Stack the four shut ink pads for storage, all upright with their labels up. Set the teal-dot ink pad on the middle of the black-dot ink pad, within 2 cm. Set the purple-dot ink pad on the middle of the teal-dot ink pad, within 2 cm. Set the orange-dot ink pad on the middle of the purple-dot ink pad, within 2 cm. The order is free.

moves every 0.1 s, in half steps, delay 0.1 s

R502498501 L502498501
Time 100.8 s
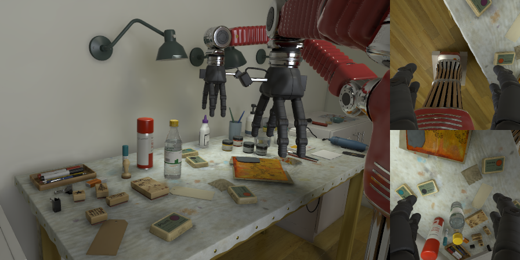C513 R518538498500600500515500401126t518426647i518574647m482574647r482426647e595472525 L545537397500600500485500599126t518574647i518426647m482426647r482574647e556488317

R503506506500498500500
R508520514500494500500
R509532521500486500500
R510538527500474500500
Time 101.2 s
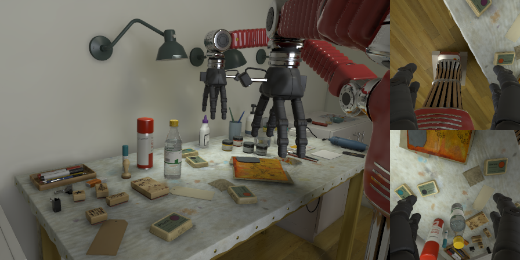C513 R519541500500600500519500402126t518426647i518574647m482574647r482426647e596474527 L545537397500600500485500599126t518574647i518426647m482426647r482574647e556488317

R512542528500466500500
R512542528500464500500
R510540527500464500500
R509540528500464500500
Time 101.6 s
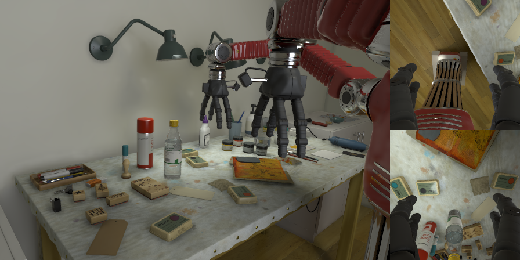C513 R521551506500600500542500409126t518426647i518574647m482574647r482426647e598482532 L545537397500600500485500599126t518574647i518426647m482426647r482574647e556488317

R508542530502462501500
R508542530502462501500
R505538531500464500500
R504538533500464500500
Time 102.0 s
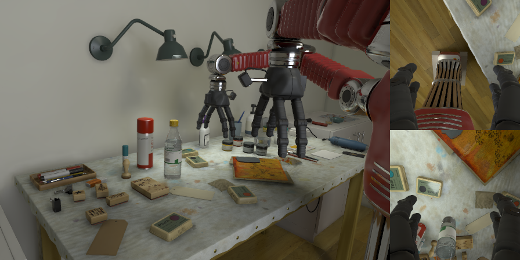C513 R522560513500600500566500425126t518426647i518574647m482574647r482426647e600491535 L545537397500600500485500599126t518574647i518426647m482426647r482574647e556488317

R501538535500464500500
R499536534500464500500
R495534536502464501500
R494532538502464501500
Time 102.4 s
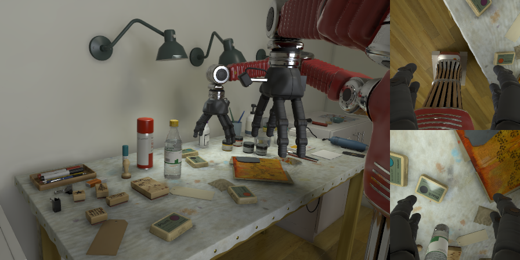C513 R522569520500600499584499446126t518426647i518574647m482574647r482426647e601497538 L545537397500600500485500599126t518574647i518426647m482426647r482574647e556488317

R491532539500462500500
R489530540500462500500
R485524538502466501500
R485520533502470501500
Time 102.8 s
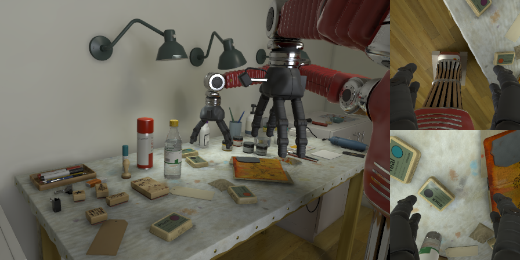C513 R519576529500600500596500471126t518426647i518574647m482574647r482426647e600504538 L545537397500600500485500599126t518574647i518426647m482426647r482574647e556488317

R486516531500472500500e492538502
R486514531500474500500e488506497
R485514530500474500500e475468490
R480510530502472501500
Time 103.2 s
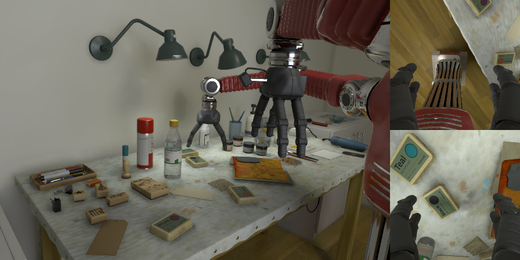C513 R516580536500600499600499491126t518426647i518574647m482574647r482426647e597510539 L545537397500600500485500599126t518574647i518426647m482426647r482574647e556488317

R475510534502468501500
R472512540499466502500
R468510539499464502500
R468506539502464501500
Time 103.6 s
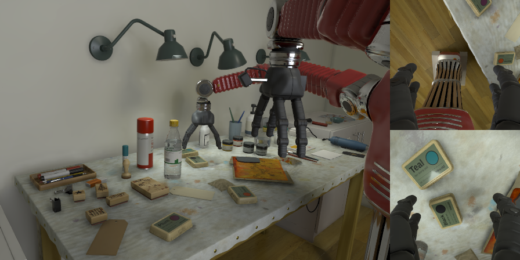C513 R510583543500600499599500516126t518426647i518574647m482574647r482426647e590502535 L545537397500600500485500599126t518574647i518426647m482426647r482574647e556488317

R465504540502462501500
R466504538500462500500
R465502540499462502500
R466498538499466502500
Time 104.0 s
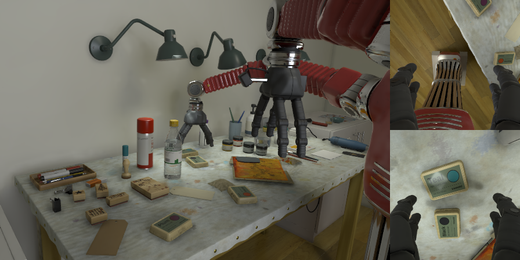C513 R502585552501600500590499543126t518426647i518574647m482574647r482426647e578500530 L545537397500600500485500599126t518574647i518426647m482426647r482574647e556488317

R465494537502468501500
R501498503500500500500
R501498503
hold
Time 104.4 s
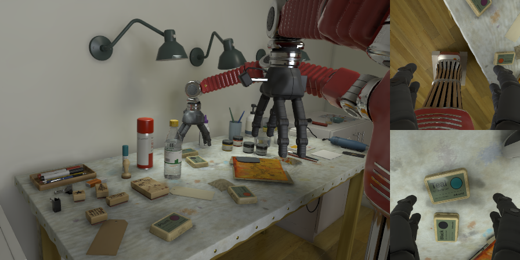C513 R501585554501600499588499547126t518426647i518574647m482574647r482426647e575502528 L545537397500600500485500599126t518574647i518426647m482426647r482574647e556488317

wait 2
L500500500
R500496500e503504502 L500506500e495518501
Re507510504 L500514500e490534501
R503496499e510516506 L502522501e487544502
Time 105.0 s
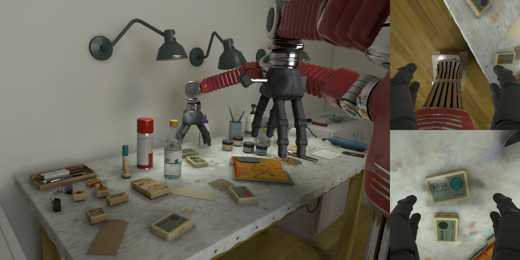C513 R501585554501600500588500548126t518426647i518574647m482574647r482426647e575502528 L545537397500600500485500599126t518574647i518426647m482426647r482574647e556490317

R503494499e512522507 L502528501e485550503
Re512526507 L502532501e485552503
Re510526506 L500532500e486550501
Re508528507 L501532498e485550503
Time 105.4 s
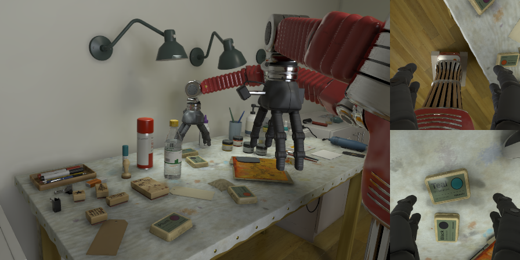C513 R501585554501600500588500547126t518426647i518574647m482574647r482426647e577506529 L545543397500600500485500599126t518574647i518426647m482426647r482574647e553500317

R502498501e507526504 L502528501e487544502
Re505522503 L504522500e489538503
Re503518502 L503514499e492530502
R501496498 Le495518501
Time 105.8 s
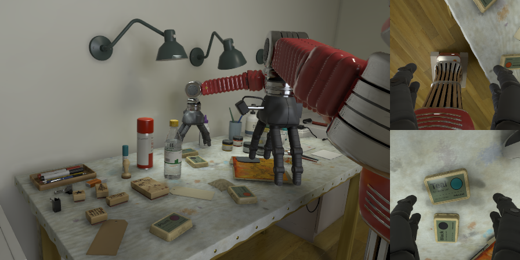C513 R501586554501600499588500547126t518426647i518574647m482574647r482426647e578512531 L545551397500600500485500599126t518574647i518426647m482426647r482574647e550510318

R503498499
L502498501
hold
hold
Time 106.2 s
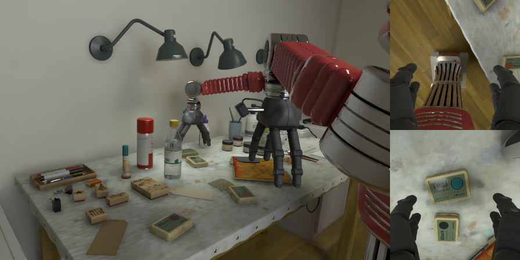C513 R501585554501600499588500547126t518426647i518574647m482574647r482426647e578513531 L545552397500600500485500599126t518574647i518426647m482426647r482574647e549512318

R502500501500498500500
R495504504500494500500t500504500i500496500m500496500r500504500
R488512509500490500500t500507500i500493500m500493500r500507500
R479520513499484502500t500510500i500490500m500490500r500510500
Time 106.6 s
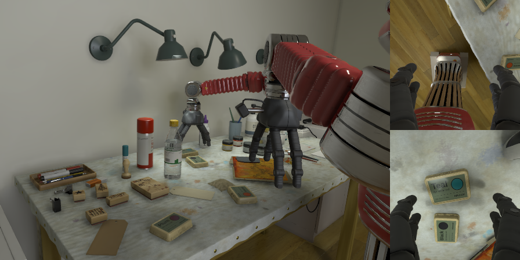C513 R501586554501600499587500549126t518427647i518573647m482573647r482427647e578513530 L545552397500600500485500599126t518574647i518426647m482426647r482574647e549512318

R477528516501480503500t500510500i500490500m500490500r500510500
R482530515502482501500t500509500i500490500m500490500r500510500
R488530509502486501500t500506500i500490500m500490500r500510500
R494526503t500505500i500489500m500489500r500511500
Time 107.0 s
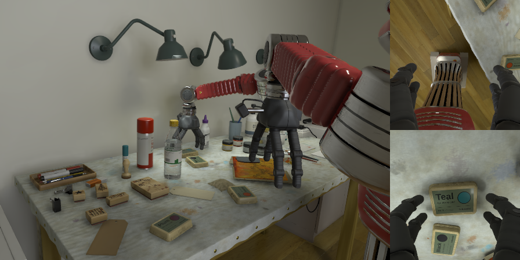C513 R496592557501600500580500560104t518440647i518560647m482560647r482440647e570516527 L545552397500600500485500599126t518574647i518426647m482426647r482574647e549512318

R499520502t500506500i500490500m500490500r500510500
Rt500507500i500496500m500496500r500504500
R502504501t500507500i500502500m500502500r500499500
Rt500499500i500494500m500494500r500506500
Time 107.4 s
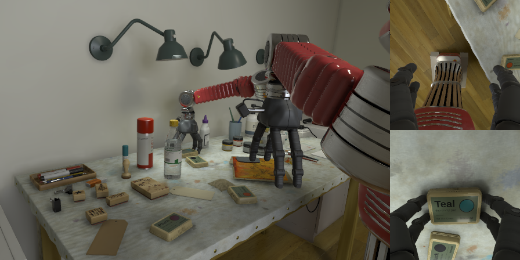C513 R495596558500600500578500562089t518447647i518552647m482552647r482447647e568517526 L545552397500600500485500599126t518574647i518426647m482426647r482574647e549512318

Rt500504501i500482500m500482500r500516500
Rt500511500i500472498m500472498r500526498
Rt500515500i500473498m500472498r500527498
Rm500474498r500528498
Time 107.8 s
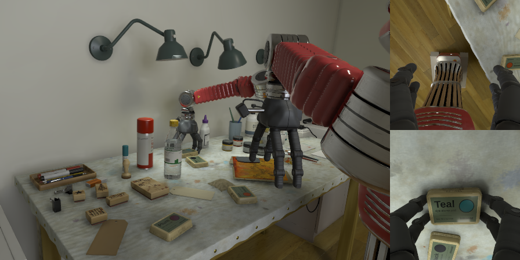C513 R495596558500600500578500562086t518447647i518550646m482550646r482448646e568517526 L545552397500600500485500599126t518574647i518426647m482426647r482574647e549512318

hold
hold
R504486500
R505466499
R508448486
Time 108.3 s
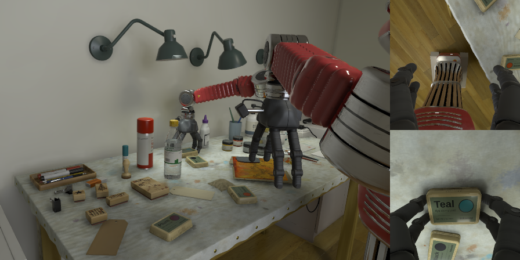C513 R495594558500600500578500562086t518448647i518550646m482550646r482448646e569517526 L545552397500600500485500599126t518574647i518426647m482426647r482574647e549512318

R513444473
R515460470
R513478473
R509492484
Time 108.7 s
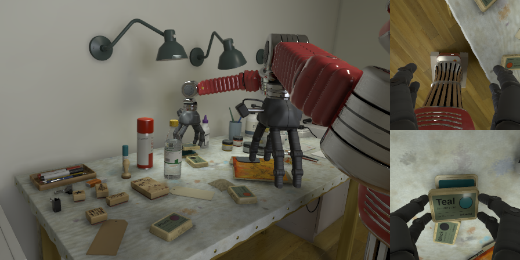C513 R497585552500600500578500562078t518451647i518545647m482546647r482452647e574512528 L545552397500600500485500599126t518574647i518426647m482426647r482574647e549512318

Ri500481498m500480498
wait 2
Rt500508500i500484499m500483499r500520499
Rt500505500i500487499m500486499r500516499
R502494501t500504501i500490500m500488500r500514500
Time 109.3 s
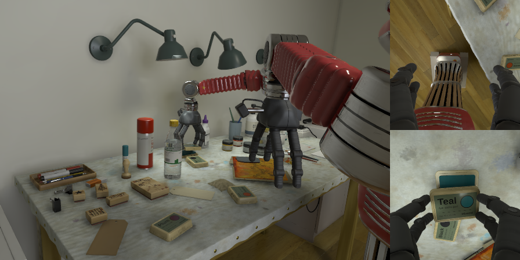C513 R498585551500600500578500562078t518451647i518545647m482546647r482452647e576512529 L545552397500600500485500599126t518574647i518426647m482426647r482574647e549512318

Rt500503501i500491500m500490500r500513500
Rt500503500r500512500
Rt500505500i500488499m500487499r500515499
Rt500508500i500485499m500484499r500519499
hold
R504494498500504500500t500507500i500486499r500518499
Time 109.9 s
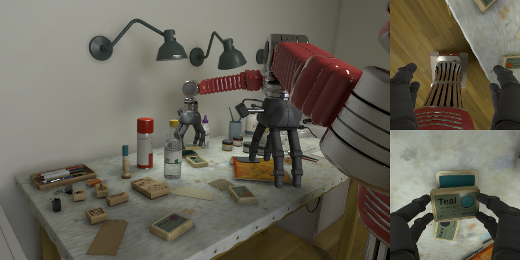C513 R498585551500600500578500562078t518451647i518545647m482546647r482452647e576512529 L545552397500600500485500599126t518574647i518426647m482426647r482574647e549512318

R504492493498510499500t500506500m500485499r500517499
R505490491498518499500
R506488490498526499500i500487499
R507488488498532499500
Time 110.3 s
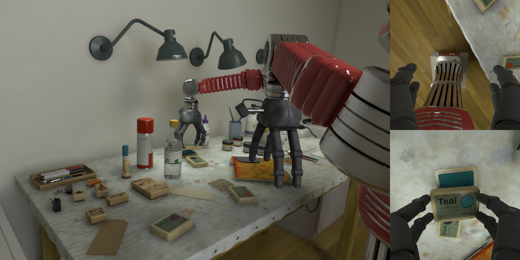C513 R498584550501600499584500554078t518451647i518545647m482546647r482452647e576511529 L545552397500600500485500599126t518574647i518426647m482426647r482574647e549512318

R508488486498536499500m500486499r500516499
R508486486497538498500t500505500
R508488486498536496500
R505488487499536497500
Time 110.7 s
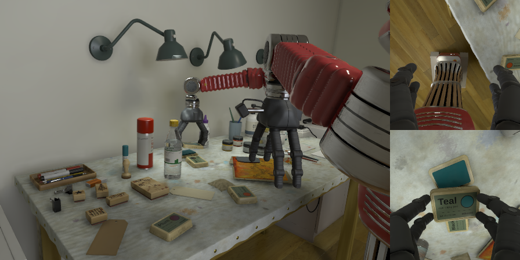C513 R500581547502600497595499530078t518451647i518545647m482546647r482452647e578510530 L545552397500600500485500599126t518574647i518426647m482426647r482574647e549512318

R505488487499538497500
R508490486499538497500e507500504
R508492486499536497500
R507494488498536496500
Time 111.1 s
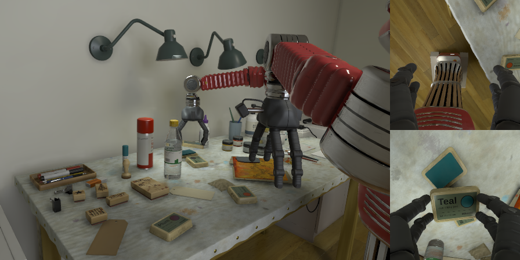C513 R501580544503600497600497505078t518451647i518545647m482546647r482452647e579509530 L545552397500600500485500599126t518574647i518426647m482426647r482574647e549512318

R505494487498538496500
R506494485499538497500
R508494486499536497500
R507494488499536497500
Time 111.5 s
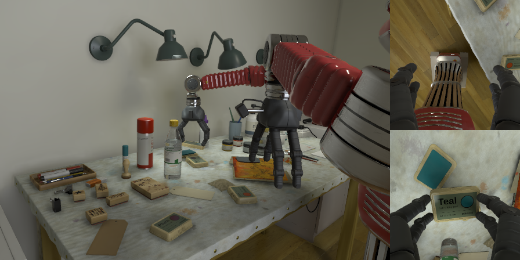C513 R502579541504600495597495478078t518451647i518545647m482546647r482452647e580508530 L545552397500600500485500599126t518574647i518426647m482426647r482574647e549512318

R507496488500538496500
R506496485500538496500
R508496486500536496500
R507496488500536496500
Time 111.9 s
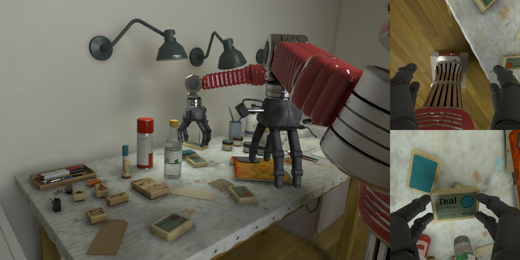C513 R503579538505600493585492449078t518451647i518545647m482546647r482452647e580506530 L545552397500600500485500599126t518574647i518426647m482426647r482574647e549512318

R507496488500536496500
R507498488499538497500
R507498488499538497500
R507500488500536496500
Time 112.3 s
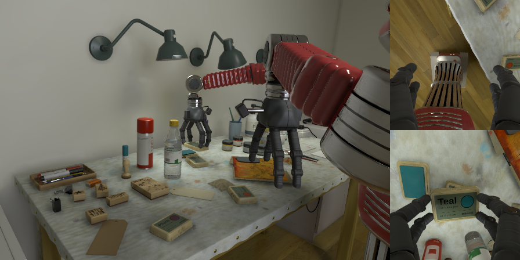C513 R505579535506599492567490427078t518451647i518545647m482546647r482452647e581505529 L545552397500600500485500599126t518574647i518426647m482426647r482574647e549512318

R505500487500534496500
R506504490500532496500e500500500
R506506490500528496500e497504501
R506514490499520497500
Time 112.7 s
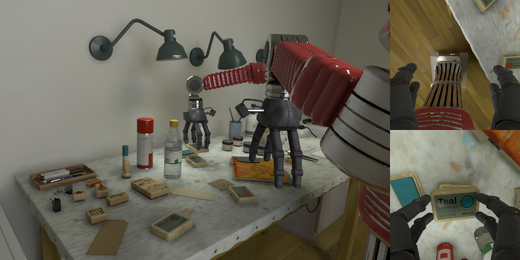C513 R505580533507599491549488414078t518451647i518545647m482546647r482452647e581504529 L545552397500600500485500599126t518574647i518426647m482426647r482574647e549512318

R505526491499510497500
R506532494
R502526497500502500500
R503516499
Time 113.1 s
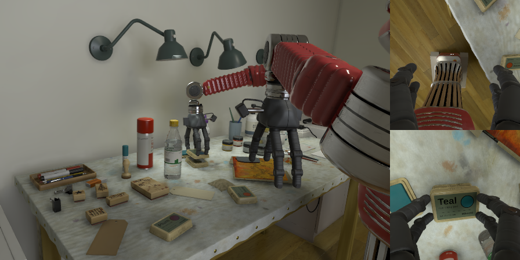C513 R506585531508599490540487409078t518451647i518545647m482546647r482452647e580505529 L545552397500600500485500599126t518574647i518426647m482426647r482574647e549512318

hold
hold
hold
R500500500
R500504500
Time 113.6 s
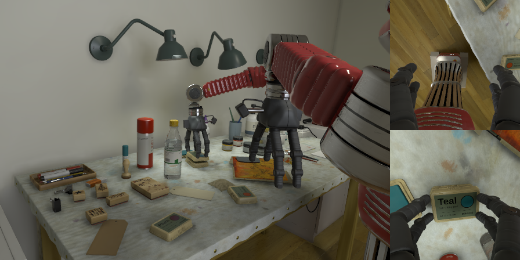C513 R506588531508599490540487409078t518451647i518545647m482546647r482452647e580506530 L545552397500600500485500599126t518574647i518426647m482426647r482574647e549512318

R500506500
R503506499
R503506499
R502506501
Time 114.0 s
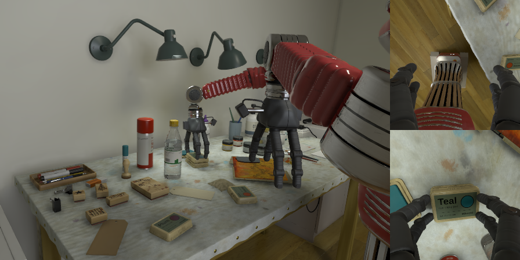C513 R506589531508599490540487409078t518451647i518545647m482546647r482452647e580507529 L545552397500600500485500599126t518574647i518426647m482426647r482574647e549512318

R502504501
R502496501
hold
hold
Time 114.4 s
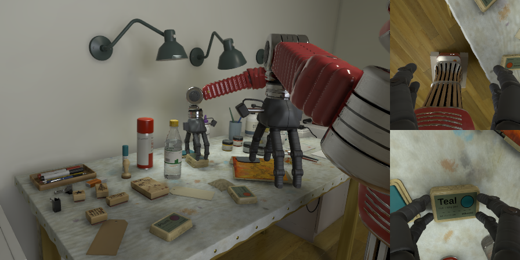C513 R506590531508599490540487409078t518451647i518545647m482546647r482452647e580507529 L545552397500600500485500599126t518574647i518426647m482426647r482574647e549512318

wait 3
Rt500504500i500491499m500490500r500511500
R503494499t500501500i500497500m500497500r500503500
Rt500499500i500501500m500501500r500499500
hold
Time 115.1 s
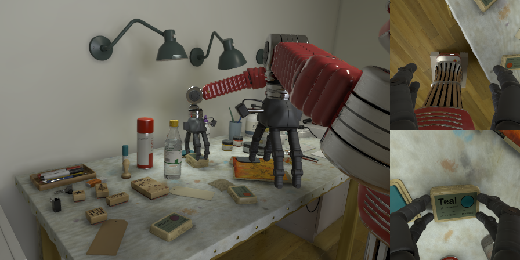C513 R506590531508599490540487409079t518451647i518546647m482546647r482452647e580507529 L545552397500600500485500599126t518574647i518426647m482426647r482574647e549512318

Rt500499500i500501500m500501500r500499500
Rt500498500i500502500m500501500r500499500
Rt500496500i500504500m500504500r500496500
Rt500493500i500509500m500508500r500493500
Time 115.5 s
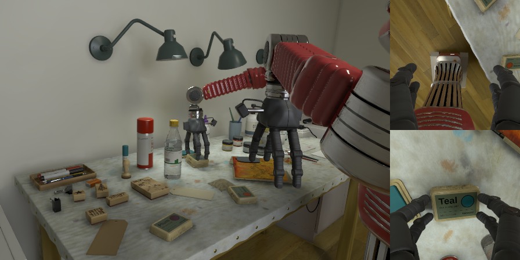C513 R506590531508599490540487409081t518449647i518547647m482547647r482451647e580507530 L545552397500600500485500599126t518574647i518426647m482426647r482574647e549512318

Rt500492500i500511500m500511500r500491500
Rt500495499i500508499
hold
Ri500502499
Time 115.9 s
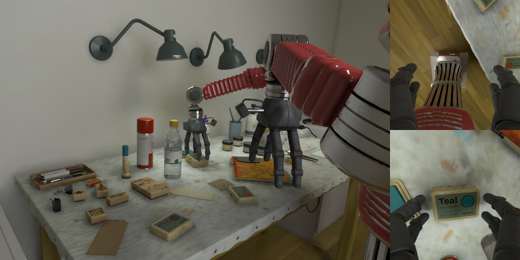C513 R506590531508599490540487409100t518441647i518558647m482558647r482442647e580507530 L545552397500600500485500599126t518574647i518426647m482426647r482574647e549512318

hold
R504496498504498505500
R505496496508498507500
R507494492511498509500
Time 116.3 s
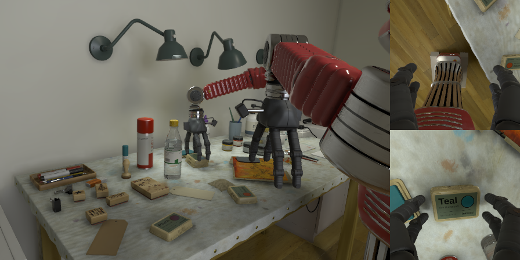C513 R507590531507599491540489409101t518441646i518559646m482559647r482441647e581507530 L545552397500600500485500599126t518574647i518426647m482426647r482574647e549512318

R505496491511498509500
R504498493509498508500
R505500496506500506500
R504504498
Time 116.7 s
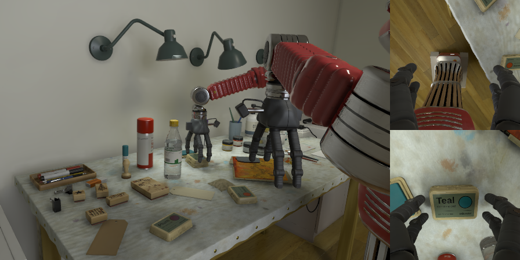C513 R507589529501600499542499409102t518441646i518559646m482559647r482441647e585505531 L545552397500600500485500599126t518574647i518426647m482426647r482574647e549512318

R502508501
R502510501
R502508501
R501504498
